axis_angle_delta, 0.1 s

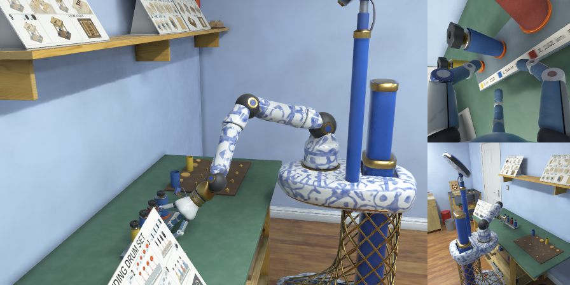R 587 458 56, 70 31 -64, -59 -26 -77, 68, tips 0 -42 147, 37 21 147, -36 20 146. Base. Camera 43 1728 772, 26 -93 -28, -97 -26 -3

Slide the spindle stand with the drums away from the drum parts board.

position: 0.0 -0.1 0.0; rotation: -0.80 -0.27 0.53 0.9; gripper: 6.6; thumb: 0.0 0.2 0.0; index: -0.2 -0.1 0.0; middle: 0.2 -0.1 0.0
base: 0.0 0.0 0.0
